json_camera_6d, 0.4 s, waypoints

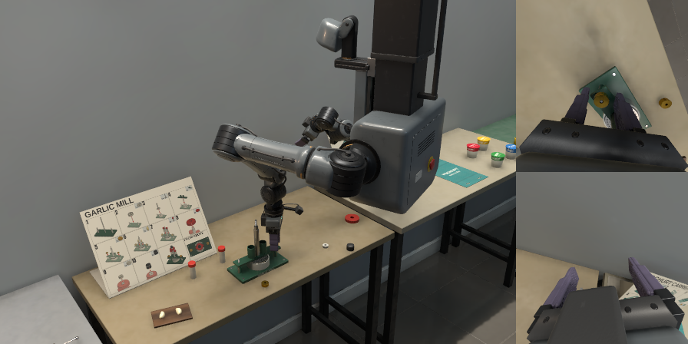R 191 -154 2128, -31 22 92, 50 -79 36, 94. L 61 256 1867, 4 90 43, -15 43 -89, 45. Base. Camera 1919, -4 -90 -43
{"right": {"position": [0.191, -0.154, 2.128], "rotation": [-0.809, -0.571, -0.138, 0.496, -0.790, 0.359], "gripper": 0.094}, "left": {"position": [0.061, 0.256, 1.867], "rotation": [0.987, 0.028, -0.156, -0.153, 0.428, -0.891], "gripper": 0.045}, "base": [0.000, 0.000, 0.000]}

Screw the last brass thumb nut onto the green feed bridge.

{"right": {"position": [0.191, -0.154, 2.128], "rotation": [-0.809, -0.571, -0.138, 0.496, -0.790, 0.359], "gripper": 0.094}, "left": {"position": [0.061, 0.195, 1.828], "rotation": [0.997, -0.017, -0.076, -0.061, 0.426, -0.903], "gripper": 0.045}, "base": [0.000, 0.000, 0.000]}
